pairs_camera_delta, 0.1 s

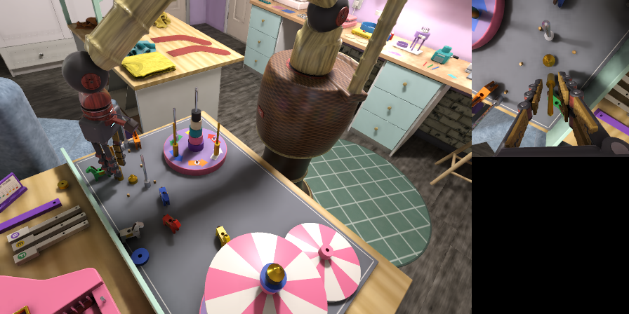R -336 22 709, -11 70 70, -22 67 -71, 30. Camera 618, 12 -71 -70

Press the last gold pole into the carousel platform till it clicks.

position x=-2 y=+12 z=+11 rotation rx=-0.4 ry=-0.2 rz=+0.1 grip=-30
